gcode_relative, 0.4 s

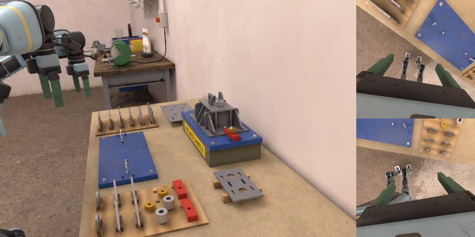R 291 -320 330, 0 0 -100, 0 -100 0, 110. L 494 65 242, 0 0 -100, 0 -100 0, 110. Base. Camera 107 -1197 536, 53 78 -33, 81 -58 -7

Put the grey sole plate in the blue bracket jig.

M100 (base) 25.0 26.5 -1.5
